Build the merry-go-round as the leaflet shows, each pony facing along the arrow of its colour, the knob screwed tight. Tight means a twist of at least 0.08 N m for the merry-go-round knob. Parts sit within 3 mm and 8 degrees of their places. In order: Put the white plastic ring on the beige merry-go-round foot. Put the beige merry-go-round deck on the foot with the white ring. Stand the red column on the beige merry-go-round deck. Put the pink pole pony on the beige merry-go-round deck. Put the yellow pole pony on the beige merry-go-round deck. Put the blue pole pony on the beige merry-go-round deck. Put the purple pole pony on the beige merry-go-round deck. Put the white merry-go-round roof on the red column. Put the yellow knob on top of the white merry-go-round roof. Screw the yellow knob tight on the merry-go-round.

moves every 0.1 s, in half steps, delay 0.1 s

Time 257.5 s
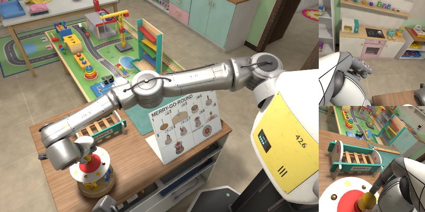C547 R432695355500600501515500599021t514525634i516576636m507548569r489545561e496620377 L466613273476567570578470555104t509510633i525388635m507387635r489387631e550615197

Rt500499500m500499505r500499504
R504498505500490500500m500500506r500499506
R503498503500452500500m500500507r500498507
R503496503500414500500m500500502r500499506
R504496505500394500500m500500502
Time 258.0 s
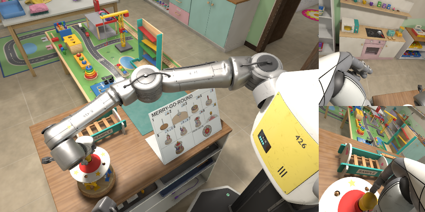C547 R431695355499600501481499598022t514524634i516577635m507547576r489543569e495616388 L466613273476567570578470555104t509510633i525388635m507387635r489387631e550615197

R504498505499388498500m500500502
R503498503499386498500m500499503
R503498501497390499500m500500502
R503498501498428501500m500500502
R503496501498474501500r500500501
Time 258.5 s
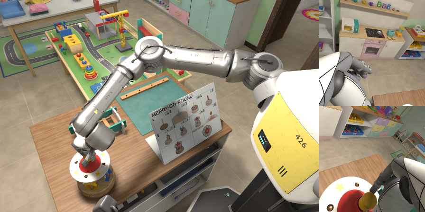C547 R432696356499600501409499542022t514524634i516577635m507547579r489543571e498607412 L466613274476567570578470555104t509510633i525388635m507387635r489387631e550615197

hold
hold
R498498501
R497496503t500502500i500498500
Rt501505500i500495500
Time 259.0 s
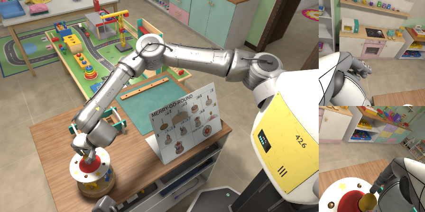C547 R431695356500600501409500541021t514525634i516577635m507547580r489543572e498607412 L466613274476567570578470555104t509510633i525388635m507387635r489387631e550615197

hold
Rt501504500i500495500
Rt500499500i500495500
Ri500495500
Rt501508498i501494498r500500499
Rt502517496i502488496m500500497r500500497
Rt502523494i503482494
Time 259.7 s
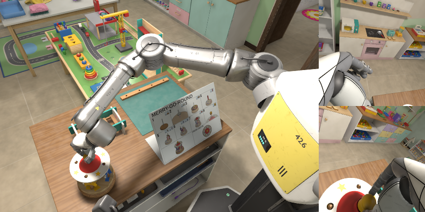C547 R431695356500600500409500541016t515527634i516571635m507547580r489543571e498607412 L466613274476567570578470555104t509510633i525388635m507387635r489387631e550615197

Rt502521494m500500496r500500497
Rt502520494m500500497r500500497
Rt502520494m500500497r500500497
Rt502520494m500500497r500500497
R502500499t502520495m500500497r500501497
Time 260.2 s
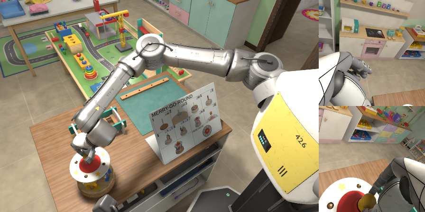C547 R431695356500600500409500541014t515528634i516571635m507547574r489543566e498607412 L466613274476567570578470555104t509510633i525388635m507387635r489387631e550615197

R502502499t502520494m500500497r500501497
R503502501t502520494m500500497r500501497
Rt502520494m500500497
Rt502520495m500501498r500501498
Rt502520495m500501498
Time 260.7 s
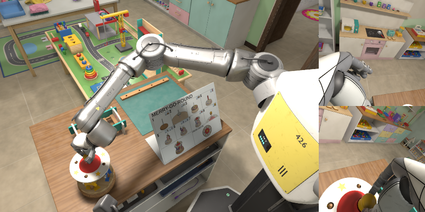C547 R431695356500600500409499541014t515529634i516571635m507547569r489545561e498607412 L466613274476567570578470555104t509510633i525388635m507387635r489387631e550615197

Rt502519495m500501499r500502499
Rt502520494m500501499
R502502499500502500500t502520494
R503502501500514500500t502520494
R503502501500528500500t502520494
R500502500500536500500t502519495
